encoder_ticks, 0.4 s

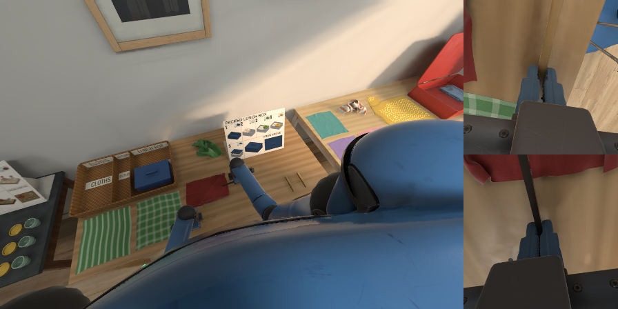R joints -6 1 79 0 -80 -81, 429 -178 802, 0 -1 -100, 100 -4 0, 6. L joints -27 -18 98 0 -80 -65, 279 111 805, -1 -1 -100, -100 4 1, 9. Torso joints 815. Base. Camera 94 -24 1726, 49 -18 -85, -35 -94 0
1975,2062,2943,2044,1139,1123,6,1737,1838,3161,2053,1143,1308,9,815,0,0,2048

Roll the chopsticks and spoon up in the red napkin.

1841,2117,2880,2052,1146,1294,4,1865,1827,3185,2048,1131,1167,7,815,0,0,2048
